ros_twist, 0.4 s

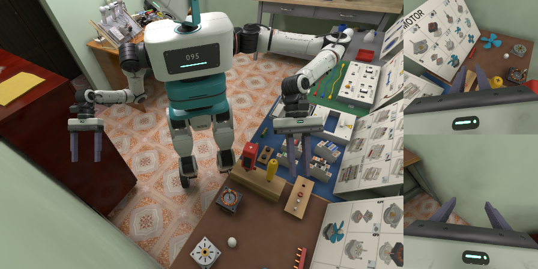R 314 -499 105, 76 -15 -64, -20 -98 0, 90. L 578 256 193, 72 -10 -68, -13 -99 0, 29. Base. Camera 863 -25 759, -66 1 -75, 13 99 -10

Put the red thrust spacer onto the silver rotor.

right_twist: {linear: {x: 0.000, y: 0.000, z: 0.000}, angular: {x: 0.00, y: 0.00, z: 0.00}}
right_gripper: {position: 0.090}
left_twist: {linear: {x: -0.077, y: 0.099, z: -0.188}, angular: {x: 0.00, y: 0.00, z: -0.16}}
left_gripper: {position: 0.032}
cmd_vel: {linear: {x: 0.000, y: 0.000}, angular: {z: 0.000}}
